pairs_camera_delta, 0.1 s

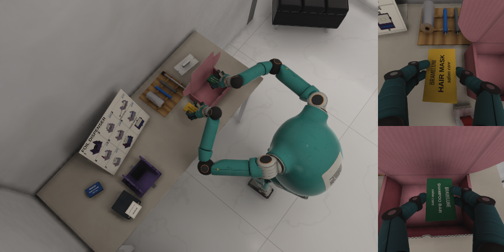R 159 -280 2056, -44 -17 88, 64 -75 18, 44, tips 0 -34 145, 12 25 146, -12 29 147. L 21 -94 1992, -51 -11 86, 65 -70 30, 48, tips 0 34 145, 12 -28 146, -12 -33 147. Base. Camera 1981, -2 -33 -94

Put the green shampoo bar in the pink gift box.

R: position x=+0 y=+1 z=+6 rotation rx=-0.4 ry=-0.3 rz=+0.1 grip=-15 thumb thumb_x=+0 thumb_y=+10 thumb_z=-2 index index_x=+0 index_y=-6 index_z=-1 middle middle_x=+0 middle_y=-11 middle_z=-3 | L: position x=+0 y=+0 z=+0 rotation rx=+0.1 ry=+0.1 rz=+0.0 grip=-15 thumb thumb_x=+0 thumb_y=-10 thumb_z=-2 index index_x=+0 index_y=+5 index_z=-1 middle middle_x=+0 middle_y=+12 middle_z=-2 | base forward=+0 left=+0 turn_left=+0.0
